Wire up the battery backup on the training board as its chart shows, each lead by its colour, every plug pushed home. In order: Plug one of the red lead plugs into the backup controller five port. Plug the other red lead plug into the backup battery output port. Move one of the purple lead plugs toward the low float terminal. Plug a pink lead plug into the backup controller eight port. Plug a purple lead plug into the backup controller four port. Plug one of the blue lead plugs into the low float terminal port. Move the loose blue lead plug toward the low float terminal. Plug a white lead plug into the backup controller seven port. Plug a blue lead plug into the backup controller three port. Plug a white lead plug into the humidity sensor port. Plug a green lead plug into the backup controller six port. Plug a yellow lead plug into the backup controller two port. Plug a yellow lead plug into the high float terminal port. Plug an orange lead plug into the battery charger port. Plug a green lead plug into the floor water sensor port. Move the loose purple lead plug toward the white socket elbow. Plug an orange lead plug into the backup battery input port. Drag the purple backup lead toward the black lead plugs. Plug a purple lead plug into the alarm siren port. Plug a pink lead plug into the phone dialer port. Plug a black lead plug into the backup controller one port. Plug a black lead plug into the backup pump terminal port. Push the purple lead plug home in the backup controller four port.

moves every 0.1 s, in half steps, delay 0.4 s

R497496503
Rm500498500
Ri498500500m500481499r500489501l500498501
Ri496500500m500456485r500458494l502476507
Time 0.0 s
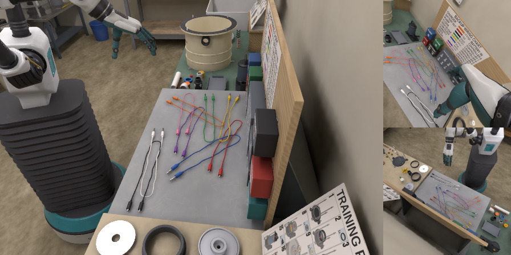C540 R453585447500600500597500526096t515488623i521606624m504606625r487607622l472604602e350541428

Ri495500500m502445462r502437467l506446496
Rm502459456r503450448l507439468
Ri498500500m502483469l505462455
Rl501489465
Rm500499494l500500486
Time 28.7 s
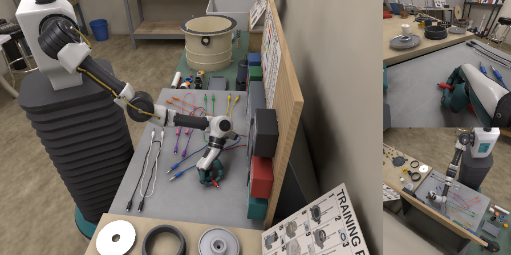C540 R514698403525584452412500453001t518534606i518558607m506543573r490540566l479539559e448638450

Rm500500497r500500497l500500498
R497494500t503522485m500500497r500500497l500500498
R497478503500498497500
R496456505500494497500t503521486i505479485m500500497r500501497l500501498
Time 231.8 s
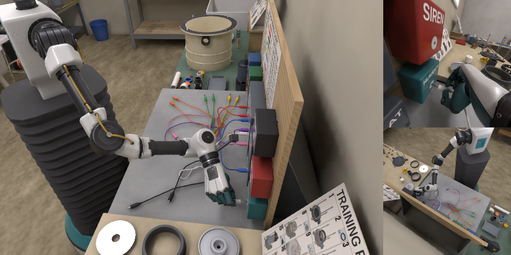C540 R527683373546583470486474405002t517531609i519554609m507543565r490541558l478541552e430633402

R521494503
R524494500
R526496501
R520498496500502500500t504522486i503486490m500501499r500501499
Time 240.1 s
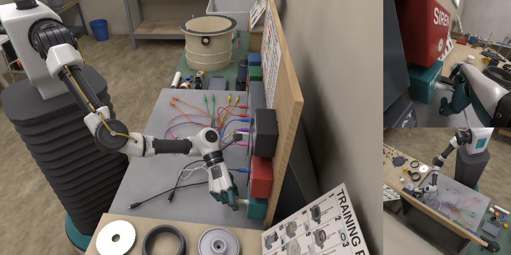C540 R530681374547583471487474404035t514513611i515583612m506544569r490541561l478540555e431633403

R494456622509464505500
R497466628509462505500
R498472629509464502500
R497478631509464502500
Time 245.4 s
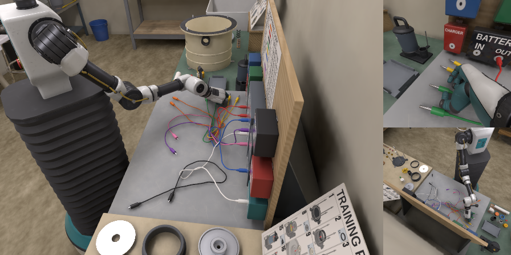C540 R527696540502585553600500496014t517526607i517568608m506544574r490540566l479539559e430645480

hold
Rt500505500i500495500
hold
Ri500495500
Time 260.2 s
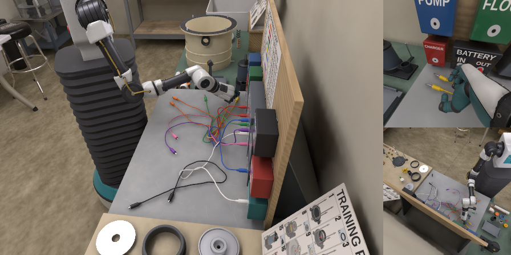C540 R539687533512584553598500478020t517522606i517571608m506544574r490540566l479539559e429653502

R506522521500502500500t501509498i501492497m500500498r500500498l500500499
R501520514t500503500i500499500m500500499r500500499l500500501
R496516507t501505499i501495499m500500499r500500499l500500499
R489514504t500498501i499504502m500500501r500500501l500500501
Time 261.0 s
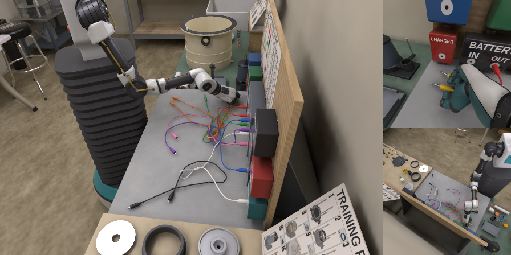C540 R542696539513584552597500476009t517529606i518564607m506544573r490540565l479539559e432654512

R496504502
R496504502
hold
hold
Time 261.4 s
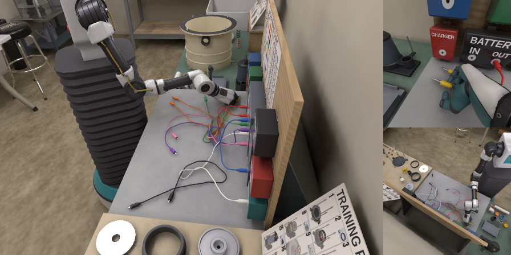C540 R540697540513584552597500476013t517527606i517568608m506544574r490540566l479539560e430654512

Rt500504500i501495500
hold
Rt500504500i501495500
Ri500501500
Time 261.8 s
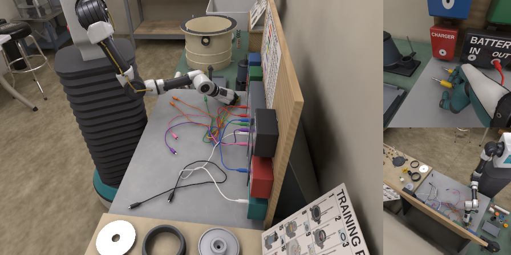C540 R540698540513584552597499476014t517527606i517568608m506544574r490540566l479539560e430654512

Rt499502500
hold
Rt499503500
Rt499503500
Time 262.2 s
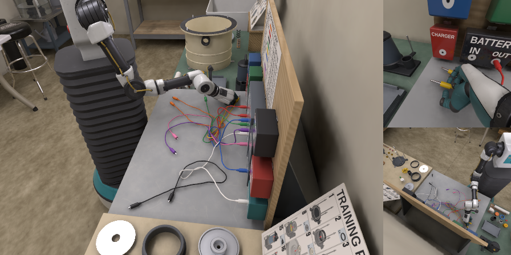C540 R540698540513584552597499476008t518530606i518563608m506544574r490540566l479539560e430654512

hold
Rt500502500
hold
hold
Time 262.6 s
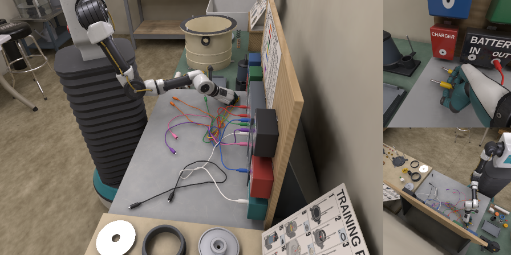C540 R540698540513584552597499476006t518533606i518565608m506544574r490540566l479539560e430654512

Rt500498500
Rt500504497i501493497m500500499r500500498l500500498
Rt501512493i502486493m500500497r500500497
Rt502518490i503482490m500500497r500500497l501500497
Rm500500497r500500497
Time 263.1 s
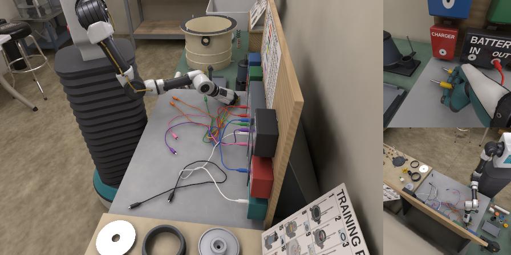C540 R540698540513585552597499476004t518535606i518565607m506544574r490540566l479539560e430654512

Rt502516491i503485492m500500497r500500497l501501497
Rt502516491m500500497r500500497
Rt502516490i502484492m500500497r500500497l500500498
Rt502517490m500500497r500500497l500500498
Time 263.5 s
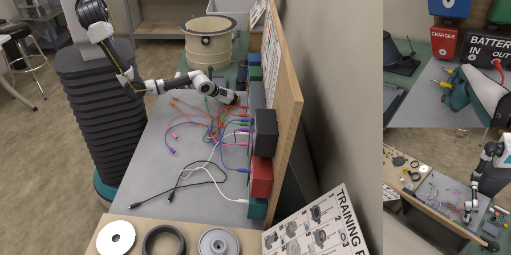C540 R540698540513585552597499477000t518537604i519560605m507544571r490540564l479539558e430654512

R497496500
R493472499500504500500i503483491m500500497r500501498l500501498
R488440495498510499500t502515491i502484492r500501498l500501498
R480408483498524499500t501511494i502488495m500500497r500501498l500501498
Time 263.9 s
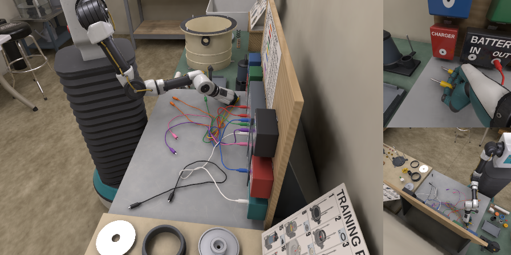C540 R540698540513585552597499477000t518538605i518560606m507544568r490540560l479540555e430654512

R475390465500538500500t501508496i502491496m500501498r500501498l500501498
R472390441500550500500t501510495i502489495
R474400421500556500500t501512493i501487493r499502499
R474416402500562500500t502514492i502485492
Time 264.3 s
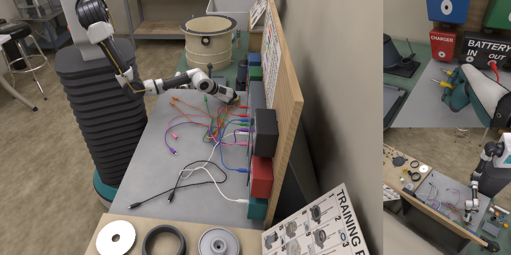C540 R539691539516585551596499472000t518538605i518560607m507544564r490541557l478541552e426655511

R477432392500564500500t502516490i502484491
R479446388500566500500t503518489i504482490
R479454388500566500500
R477462384500566500500
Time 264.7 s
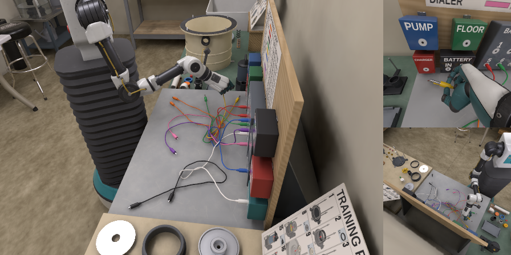C540 R534670525533585542580499440000t518538605i518560607m507545562r490542556l478542550e423655505

R478468382500566500500i504483489
R484480379500568500500
R494492383500568500500
R515512398499558502500
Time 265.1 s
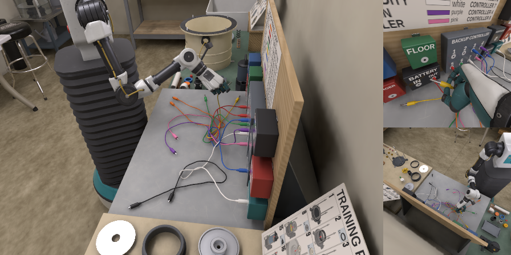C540 R531661505547584527550500414000t518538605i518560607m507545562r490543556l478542550e424653497

R534526418499546502500
R542530449499528502500
R537524476
R522514493
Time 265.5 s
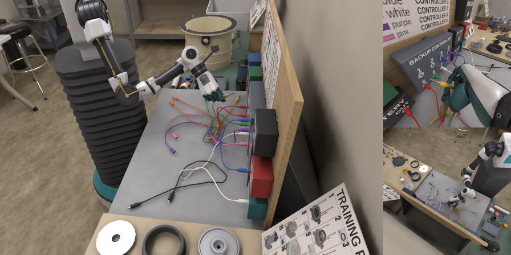C540 R529657480554584504506500400000t518538605i518560607m507545562r490543556l478542550e428647485

hold
Rt501514492i503486492
Rt501510495i502490495m500501499r500501499
Rt500507496i501493496
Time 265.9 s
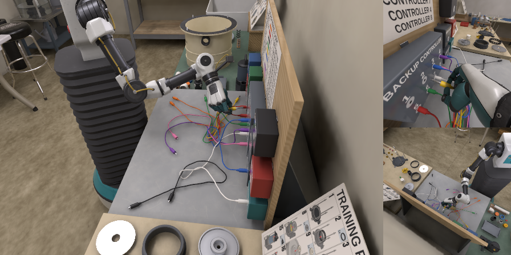C540 R536663467553584492485500401000t518538605i518560607m507545562r490543556l478542550e437645488

hold
Rm500500501
hold
hold
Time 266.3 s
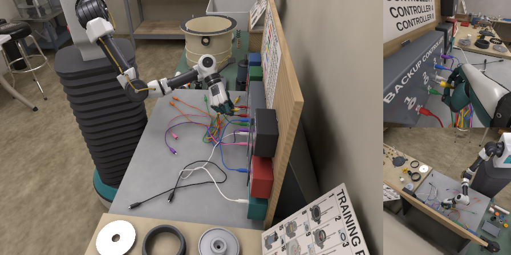C540 R537663467553584492485500401000t518538605i518560607m507545562r490543555l478542550e438645489

hold
hold
hold
R502496501500502503500
R504498501502504510500
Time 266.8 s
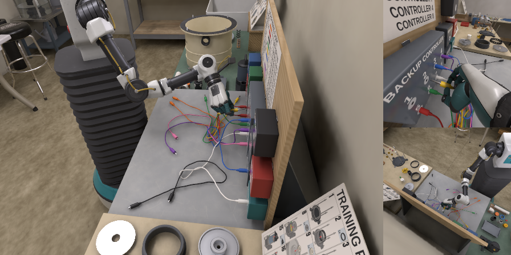C540 R537663467553584492485500401001t517537605i518560607m507545562r490543555l478542550e438645489

R509498502502504515500
R507498504503504518500
R507498504502504515500
R506498502
R506496500
R506496500
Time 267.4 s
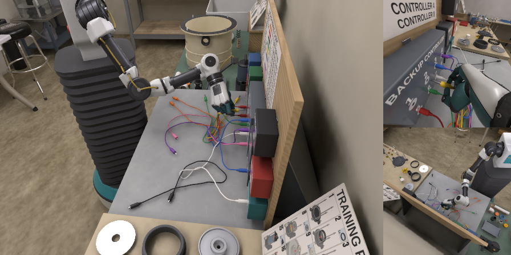C540 R538664467548587491483500402001t517537605i518560607m507545562r490543555l478542550e441644491

R506494500
R507496501
R508496499
R508496499
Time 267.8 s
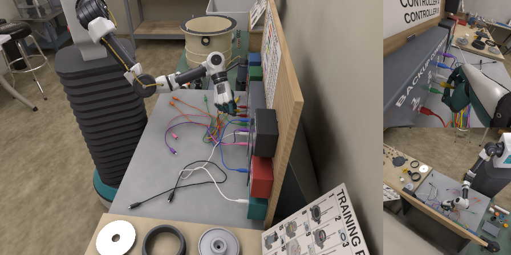C540 R540664467542591492481500402001t517537605i518560607m507545562r490543555l478542550e446642495

R506494500
hold
R496496502t501510495i502490495r500500501l500500501
Ri502489495
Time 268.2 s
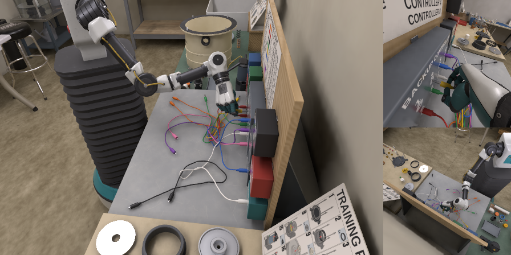C540 R541664467542591492481500402001t517537605i518560607m507545562r490543555l478542550e448641495

R499498502t501511495
hold
hold
hold
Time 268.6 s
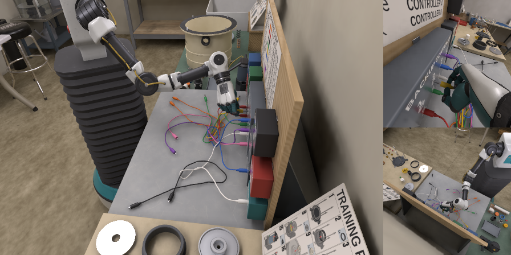C540 R542664467542590492481500402001t517537605i518560607m507545562r490543555l478542550e448641496

hold
R499494502t501507496i501492496r500500499
R500492503
R506492502i502492496
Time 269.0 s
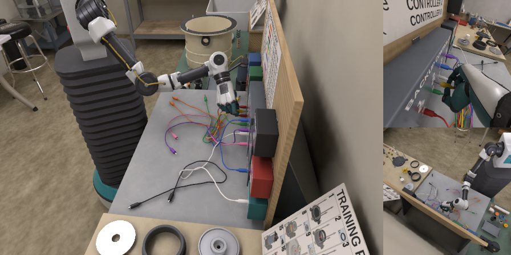C540 R542664467542590492481500402000t517538605i518560607m507545562r490543556l478542551e448641496

R511494502t501509496i502491496
R514494502
R517494502t502511494i502489494
R519496503t502513493i502487493
R519496503t503514492i503485492
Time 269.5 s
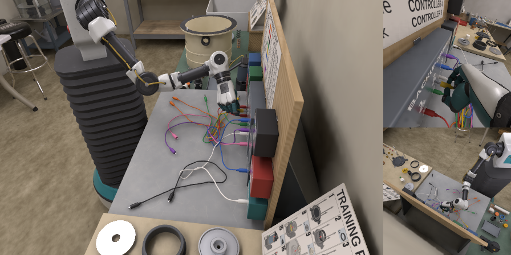C540 R543664467542591492481500402001t517537605i518560607m507545562r490543556l478542551e449641496

R521494500t503516491i503484491
R526494501t504517489i504482489
R528496501t505517490
R526496501
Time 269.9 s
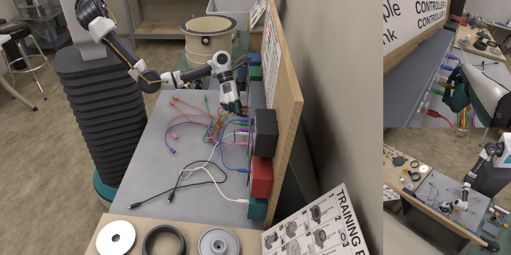C540 R545663467541591491480499402000t516538605i518560607m507545562r490543556l478542551e452639498

R518496500
hold
R514496502
hold
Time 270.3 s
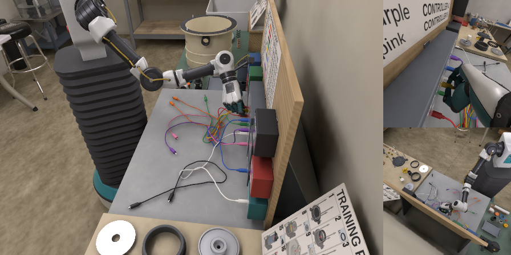C540 R548663466541591491480500402000t515538604i518560607m507545562r490543556l478542551e454637499

R513496503t504513493i503486493
R506496502t502505498i501495498
R497496503t500499500i499500500
R495496503t500496502i497502499
R492496503t500494501i499504499
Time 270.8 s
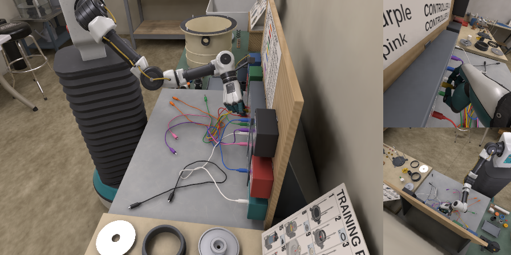C540 R548663466541591491480500402000t514538604i518561607m507545562r490543556l478542551e455637500

R489494504t500482501i498516499m500499505r500498504l501498503
R485488505t499480507i497523506m500499506l500499503
R475472507500498500500t499482506i497516506m500500506r500498507l501498505
R464458514500492500500t501490505i499505505m500500506r500500504
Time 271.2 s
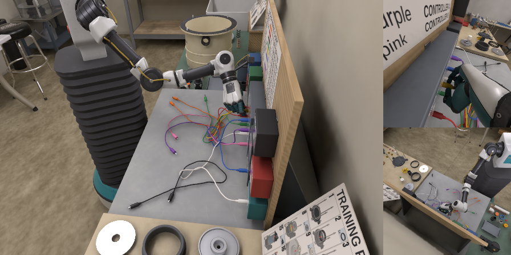C540 R549663466542590492481500402002t514537605i518563608m507545562r490543556l478542551e454638499

R458452532500478497500t501495502i500499501m500499505r500500502l500500502
R458458557498464496500i500498500m500499504r500500502l500500502
R472482587500452494500r500500502
R489510610501444493500t501500500r500500502
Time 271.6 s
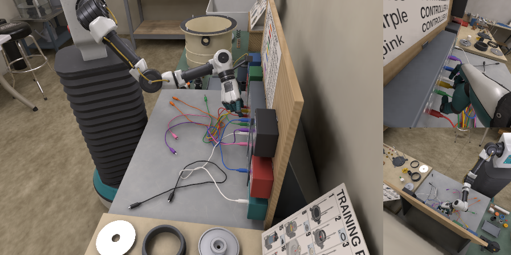C540 R546661467542590492481500402033t513516611i515584612m507545568r490541560l478540554e452639497

R504532620502442494500r500500502l501500502
R512538620502442494500
R513540618504444493500r500499501
R513542618504444493500
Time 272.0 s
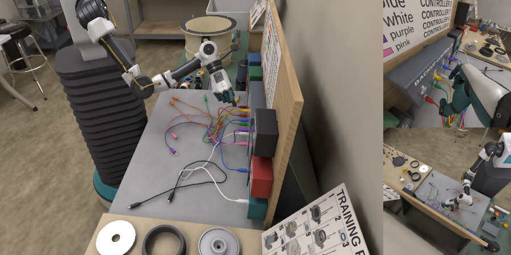C540 R538654478545589501504499400036t514511613i515582613m507544574r490541564l478539558e442644493

R513552613505448494500
R515564604505452494500
R515578580504464495500
R512582556503476497500
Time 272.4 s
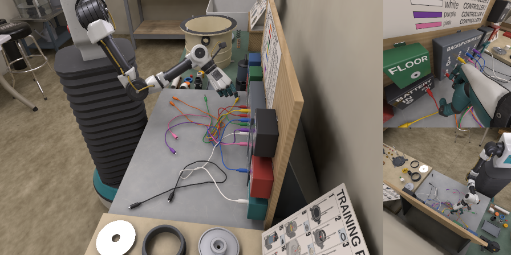C540 R540662503544587521543500410036t515511613i515582613m507544574r490541566l479539560e434651503

R509572532501488498500
R507552517501496498500
R502526507
hold
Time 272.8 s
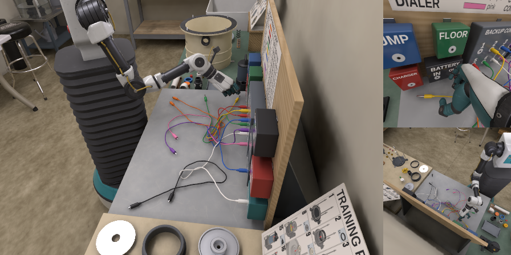C540 R543674524538585537570500428036t515511613i515582613m507544574r490540566l479539560e429655513

hold
hold
hold
hold
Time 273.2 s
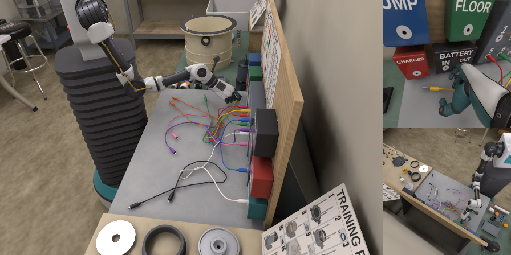C540 R544686529536584539574500432036t515511613i515582613m507544574r490540566l479539560e429655517

R498498499
hold
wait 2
R505500507t501511494i502488495
R514502512500498500500t501512494
